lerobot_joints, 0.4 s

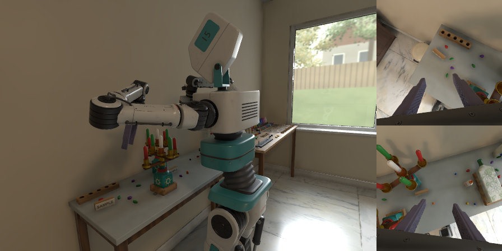R joints 122 35 -93 118 -78 96 -73, 406 -143 353, 28 -13 -95, -43 -90 -1, 70. L joints 111 73 -86 132 93 -105 94, 370 333 313, 24 18 -95, 61 -80 1, 70. Torso joints 400. Base. Camera -404 815 528, 64 -75 -16, -77 -64 -4
{"right_j1.pos": 121.7, "right_j2.pos": 35.5, "right_j3.pos": -93.4, "right_j4.pos": 118.2, "right_j5.pos": -77.5, "right_j6.pos": 96.3, "right_j7.pos": -73.4, "right_grip.pos": 54, "left_j1.pos": 110.6, "left_j2.pos": 73.4, "left_j3.pos": -86.1, "left_j4.pos": 131.8, "left_j5.pos": 92.6, "left_j6.pos": -104.9, "left_j7.pos": 94.0, "left_grip.pos": 55, "t1.pos": 400.4, "forward.pos": 0.0, "left.pos": 0.0, "turn_left.pos": 0.0}

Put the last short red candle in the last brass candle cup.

{"right_j1.pos": 121.7, "right_j2.pos": 35.5, "right_j3.pos": -93.5, "right_j4.pos": 118.1, "right_j5.pos": -77.5, "right_j6.pos": 96.3, "right_j7.pos": -73.5, "right_grip.pos": 54, "left_j1.pos": 107.7, "left_j2.pos": 86.7, "left_j3.pos": -85.9, "left_j4.pos": 130.8, "left_j5.pos": 87.3, "left_j6.pos": -102.9, "left_j7.pos": 79.1, "left_grip.pos": 55, "t1.pos": 400.4, "forward.pos": 0.0, "left.pos": 0.0, "turn_left.pos": 0.0}
